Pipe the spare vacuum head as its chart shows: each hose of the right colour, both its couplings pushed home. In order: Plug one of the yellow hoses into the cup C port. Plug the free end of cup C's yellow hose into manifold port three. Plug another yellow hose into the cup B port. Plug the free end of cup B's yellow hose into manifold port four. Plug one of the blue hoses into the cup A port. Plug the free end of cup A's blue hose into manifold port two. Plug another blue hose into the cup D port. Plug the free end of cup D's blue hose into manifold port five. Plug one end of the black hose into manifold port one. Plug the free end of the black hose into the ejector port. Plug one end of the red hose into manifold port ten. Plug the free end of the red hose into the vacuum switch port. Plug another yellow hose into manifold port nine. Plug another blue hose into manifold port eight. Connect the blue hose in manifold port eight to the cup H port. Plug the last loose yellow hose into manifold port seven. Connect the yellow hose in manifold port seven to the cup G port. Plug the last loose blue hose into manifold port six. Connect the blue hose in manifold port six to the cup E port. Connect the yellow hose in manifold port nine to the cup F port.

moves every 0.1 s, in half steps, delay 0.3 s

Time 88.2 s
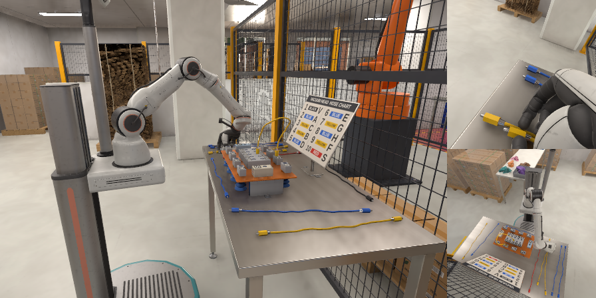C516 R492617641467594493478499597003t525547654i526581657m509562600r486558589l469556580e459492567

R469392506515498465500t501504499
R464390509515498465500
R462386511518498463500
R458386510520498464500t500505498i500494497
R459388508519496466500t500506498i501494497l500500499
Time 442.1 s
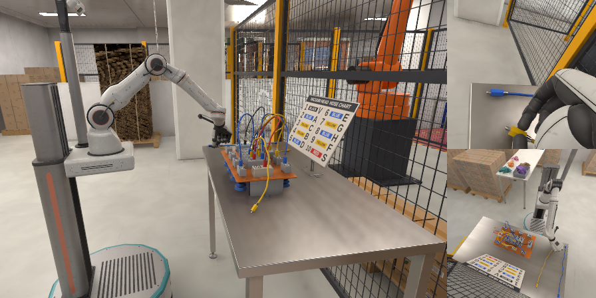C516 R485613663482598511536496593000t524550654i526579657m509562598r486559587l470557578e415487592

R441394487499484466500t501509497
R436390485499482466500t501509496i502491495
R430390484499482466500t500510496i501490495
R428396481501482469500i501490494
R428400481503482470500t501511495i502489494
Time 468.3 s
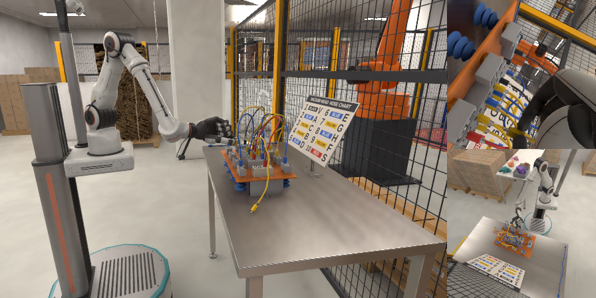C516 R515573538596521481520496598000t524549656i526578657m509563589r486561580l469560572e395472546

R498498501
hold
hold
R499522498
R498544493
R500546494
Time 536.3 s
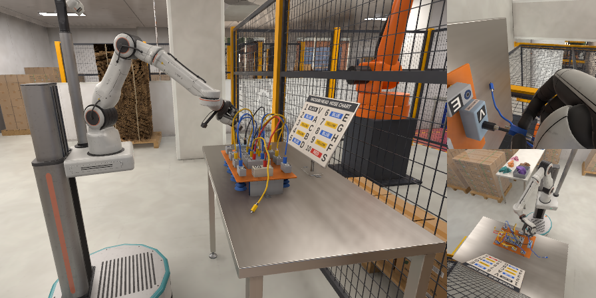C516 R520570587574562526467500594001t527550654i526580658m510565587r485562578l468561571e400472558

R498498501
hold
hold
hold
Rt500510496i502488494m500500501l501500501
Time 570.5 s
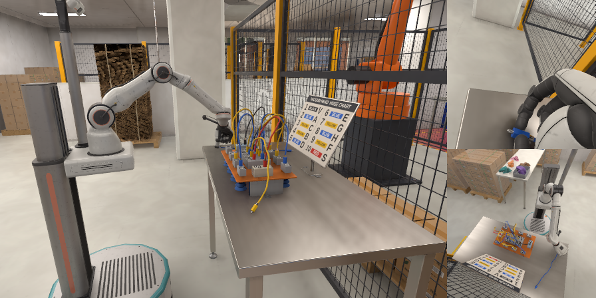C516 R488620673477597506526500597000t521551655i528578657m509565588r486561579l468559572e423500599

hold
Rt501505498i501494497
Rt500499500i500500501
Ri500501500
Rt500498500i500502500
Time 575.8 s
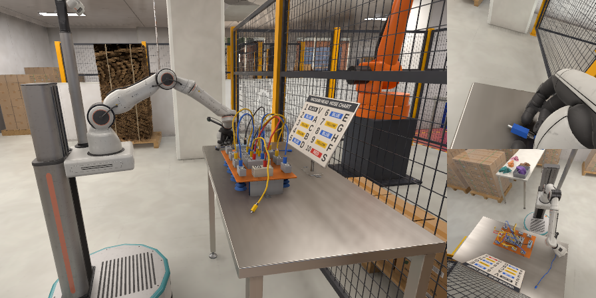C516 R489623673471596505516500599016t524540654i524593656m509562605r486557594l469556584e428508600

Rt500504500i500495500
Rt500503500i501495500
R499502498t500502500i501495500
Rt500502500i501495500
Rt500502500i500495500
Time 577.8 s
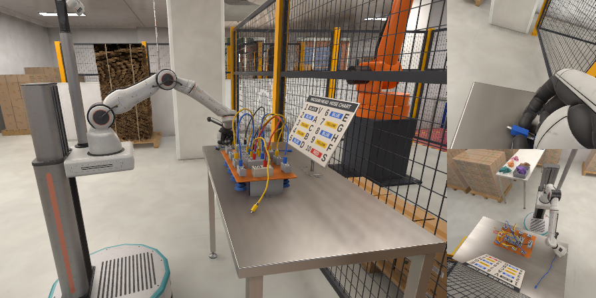C516 R489622673471596504516500599001t524549654i526580656m509562593r486558584l470558575e428508600

R496478499501500496500t503513495i501490496m500501496r500501497
R494468498500500494500t503511496i501492498r500502498l500501498
R488452499500498485500t504513494i502491496
R482438499500498479500t504515492i502488494m500500501r499502499
R470422497500498473500t505518491i503486492l500499501
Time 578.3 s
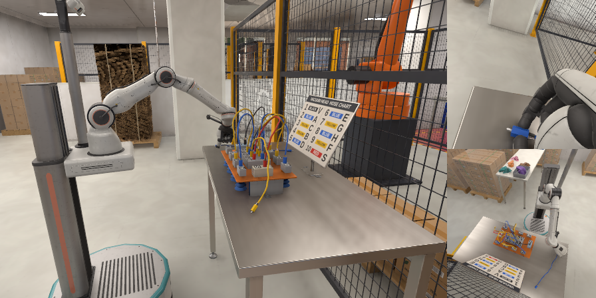C516 R489617672474596505516500599001t523549655i526579656m509564588r486559579l469560572e425503599

R460410495499498468500t505521489i503483491
R450404492499496468500t505523488i504482490r500501500
R442402491499494468500t505524487i502481489
R436402492501494469500
R432400491501494467500i504482490
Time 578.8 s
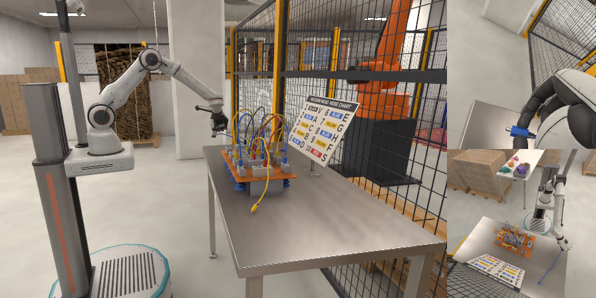C516 R482597672499600505514495599000t523549654i528578655m509564589r485561579l468559572e405479594

R429400488503494468500
R424400488503492470500
R423404486505490470500
R422404483506488471500
R425406480506486471500
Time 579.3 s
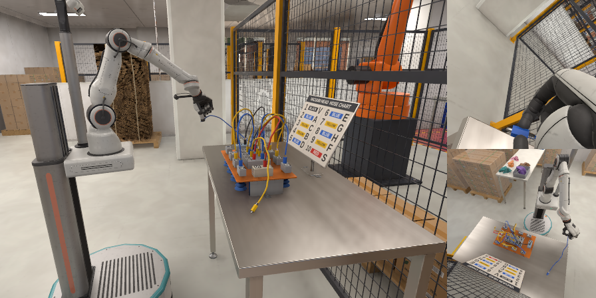C516 R465570669530595508506489599000t523549654i526578655m509564589r486561579l468559572e373462580

R429408479506484473500
R444422479505482476500
R461432478502480478500
R476446476499478481500t507524487i504483491
R489454474496476484500
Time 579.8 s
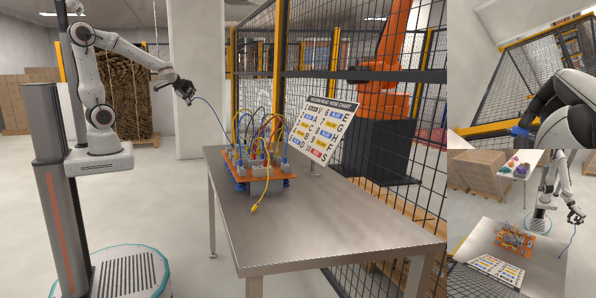C516 R447545665554582520489483598000t523549654i526578655m509564589r486561579l468559572e344460560

R508466473493474488500
R526474468491472489500
R550484456486466490500
R576494441482458491500
R594506427481456492500
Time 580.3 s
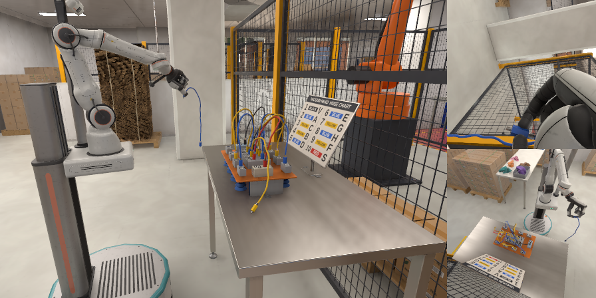C516 R445534659561573530467489594000t524549654i526578655m509564589r486561579l468559572e336462556

R603518419483460495500
R601530417487470496500
R597538416493482496500
R591544416497492497500
R587548417499502496500
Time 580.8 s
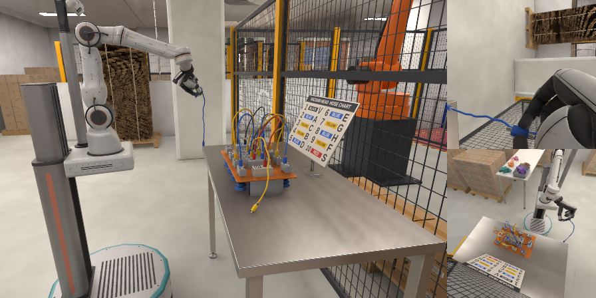C516 R468535640553573544433505574000t524549654i526578655m509564589r486562579l468559572e361459569

R583554416501512496500t506525486i503483492
R578554417506518495500
R577556416506522495500
R575558415506524495500i500481490
R573560415508528494500
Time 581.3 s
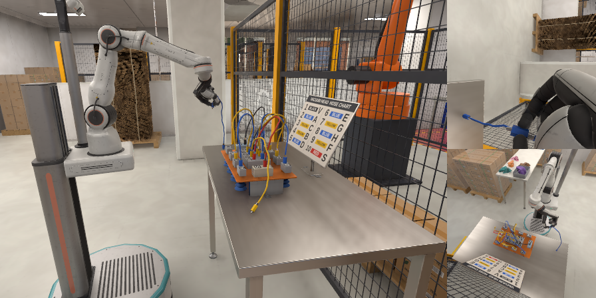C516 R492548619556570544434505575000t524550654i530578656m509564589r486562579l468559572e382463568

R570560418508530494500
R562556422506530493500
R556550429506528493500t508524486i503482490
R543540444504522495500
R533530458503518497500
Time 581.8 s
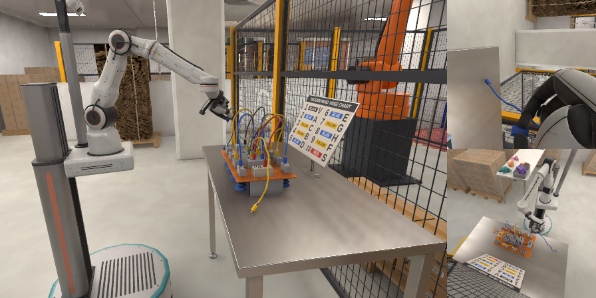C516 R512563597569564534454501589000t523550654i527579656m509564589r486562579l468559572e396469561

R520516475501512498500
hold
R499500498
Rt505522488i503484492
Rt504518490i502488494m500501499r500501499l501501499
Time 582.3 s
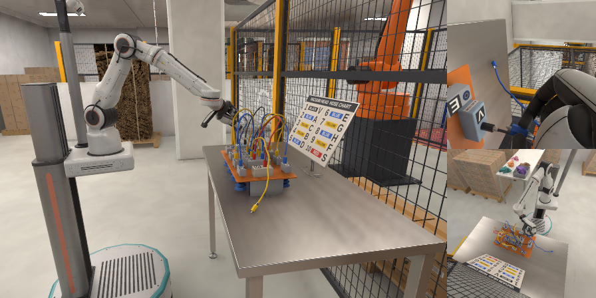C516 R520570587574562527466500594000t526550654i526579656m509564589r486562579l468559572e401472558

Rt504514493i502492497m500501498r500501498l500501498
Rt503512494i501493498l500501499
R498500501m500499500r499500500l501500500
Rt501509495i501491495m500499501l501499501
hold
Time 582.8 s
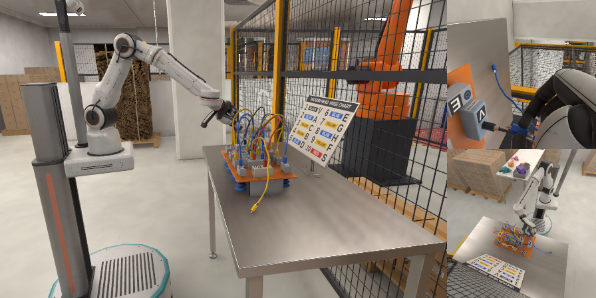C516 R520570587574562526467500594000t528551653i526581658m509565587r486562578l468560571e400472558

Rm500500501
R498498499
hold
hold
Rt500509496r500500501
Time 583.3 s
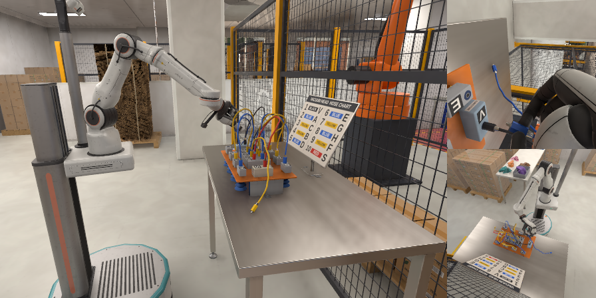C516 R520570587574562526467500594000t528551653i526580657m509564588r485562578l468560571e400472558

hold
hold
hold
R504500495502512494500
R508504488499524489500
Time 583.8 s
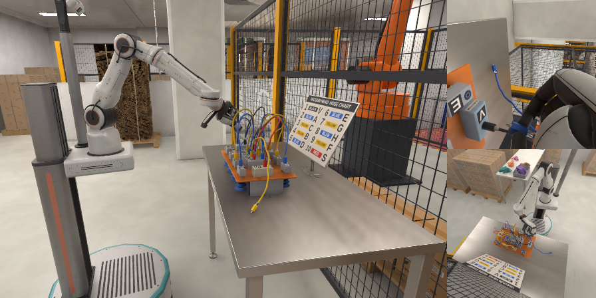C516 R520570587574562526467500594000t528551653i526581657m509564588r485562579l468559572e400472558

R514510481498538485500t500510496i502489494
R519514476497548482500t500512495i502487493
R518516474495548482500t501514494i503484491
R516516473495546482500t502518492i504481489
R516518475496540484500t502520491i504479488
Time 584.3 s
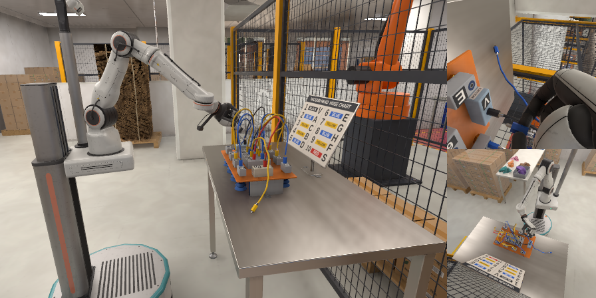C516 R524572583584554505492503600000t527551653i526580657m509564588r485562579l468559572e396469560

R517522476496536486500t502521490i504479487
R517526476497528489500t502520490
R515530477496522491500i503478486
R510530480497512495500
R506530487499504498500
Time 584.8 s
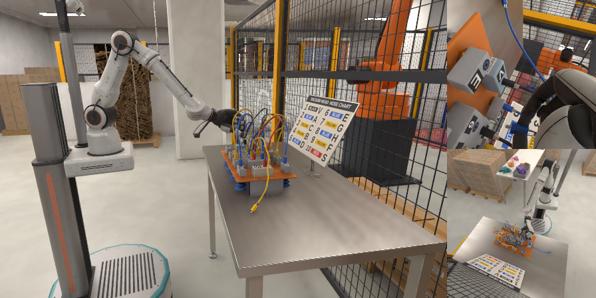C516 R530578574586543473527505596000t526552653i528580657m509564588r485562579l468559572e397469564

R502518492t503519491i504479487
R499508496t501516493i504481489m500500499r500500499
Rt501512495i503485492r500501498l500501499
Rt500509497i502488494
Rl501500500
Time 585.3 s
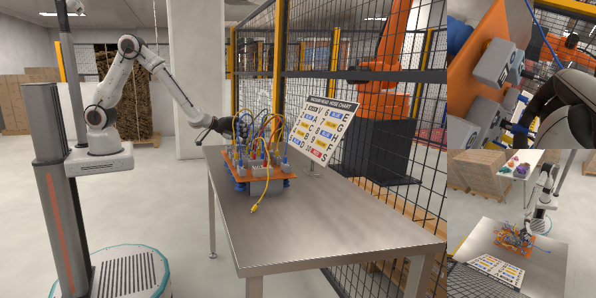C516 R532584570585541468533506594000t525552653i526580657m509564588r485562579l468559572e402472564

Rm500500501r500499501
hold
hold
hold
hold
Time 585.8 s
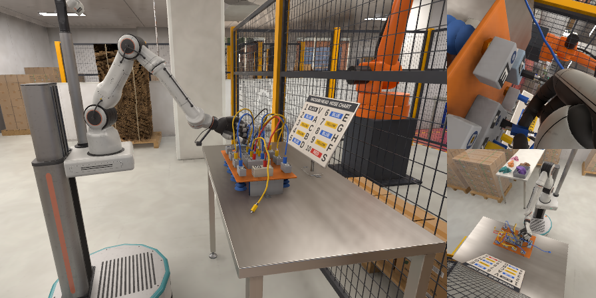C516 R532584570585541468533506594000t524551654i526580657m509564588r486561579l468560571e402472564

hold
hold
hold
hold
hold
hold
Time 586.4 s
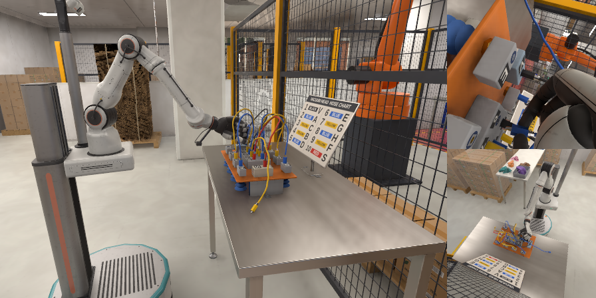C516 R532584570585541468533506594000t524551654i526580657m509564588r486561579l468560571e402472564

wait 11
R491506504
R486516506
R488516505
R496510501
R498504499
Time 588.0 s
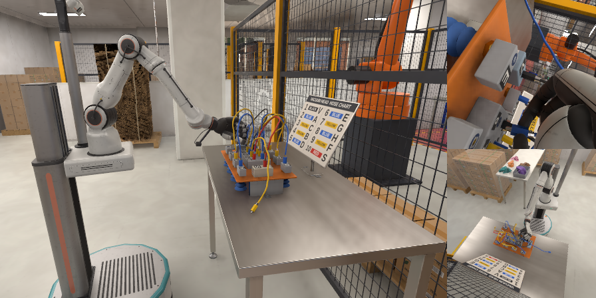C516 R531585571585541468533506594000t524551654i526580657m509564588r486561579l468560571e402472564

R498504499
R494502500
R492502500
R494504498t502512495i502487493l501500501
R499506498t503514494i503485492
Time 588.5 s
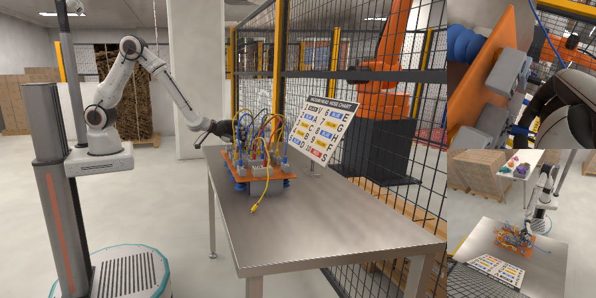C516 R530588571586541468533506594000t524551654i526580657m509564588r486561579l468560571e403473564

R499508496t503516492i504483490
R497510495t504518491i504481489
Rt504520490i501479487
Rt506521490i498479487
Ri503477486
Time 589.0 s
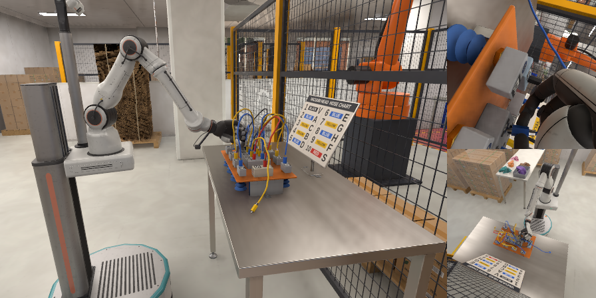C516 R530589571585541468533506594000t521552653i533578656m509564589r486561579l469560572e404474564

hold
hold
hold
hold
hold
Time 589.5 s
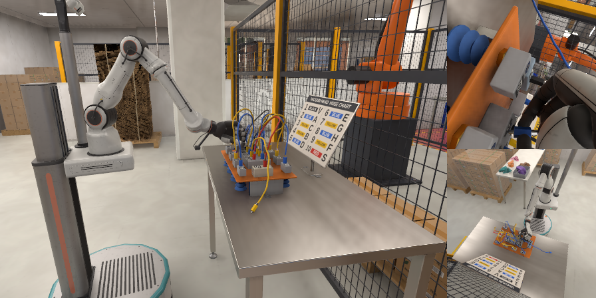C516 R530589571585541468533506594000t519553653i526579657m509564589r486561579l469560572e404474564

hold
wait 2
Rt508520491i505478486
Rt507516493i504482489r500500499
Rt507511496i503486492
Rt506509497i502488494
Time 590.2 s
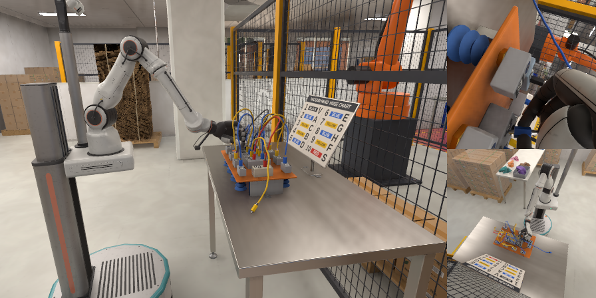C516 R530589571585541468533506594000t519553653i526579657m509564589r486561579l469560572e404474564

Rt506507498i502490495
Rt506506498i502491495
Rt505506499i501492496
Ri501493496
Rt503506498m500500501
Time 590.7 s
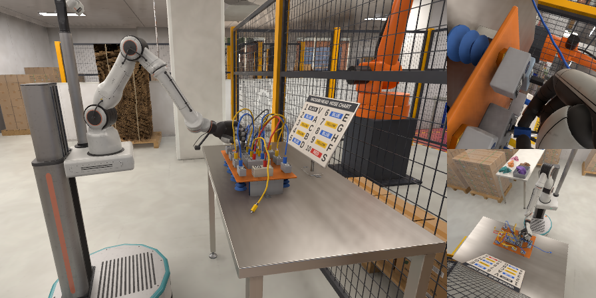C516 R530589571586541468533506594000t520551653i526579658m509564589r486561579l469560572e404474564

Rt504513495i502487493m500499503r500499502l501499502
Rt505521490i504480487
Rt506524488i505477485m500500501
Rm500501499r500500499l500500499
Rl500501499
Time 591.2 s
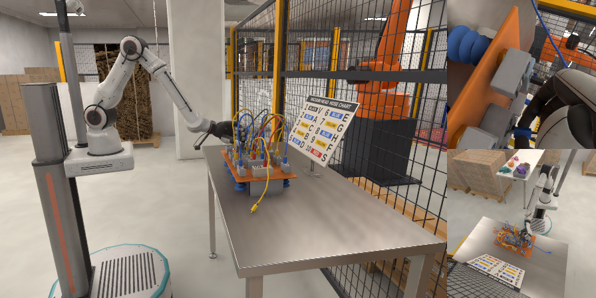C516 R530589571585541468533506594000t521550654i526579658m509564590r486561580l469559572e404474564

Rm500500499r499501498
Rm500500499
hold
hold
R497500495
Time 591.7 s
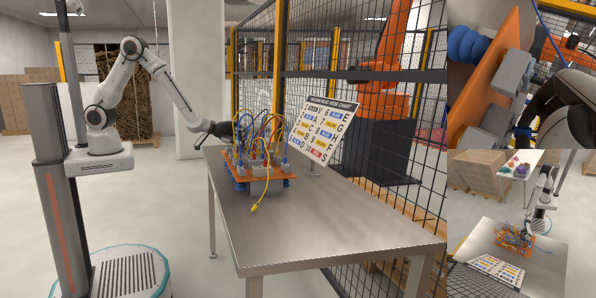C516 R530589571585541468533506594000t521552653i526579657m509564590r485561580l468559572e404474564

R498502491
R496506491
R494508492
R497512495
R501516496
R497520495
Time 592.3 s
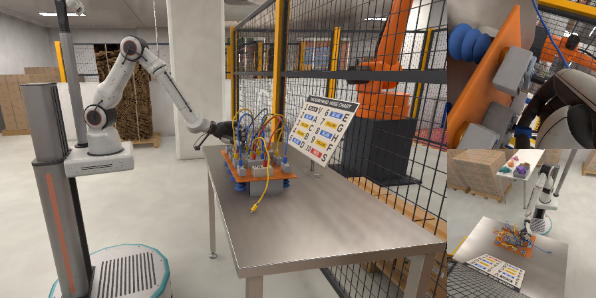C516 R530589570586540468533506594000t521552653i526579657m509564589r485561580l468559572e405474563

R493520496
hold
R497518495
hold
hold
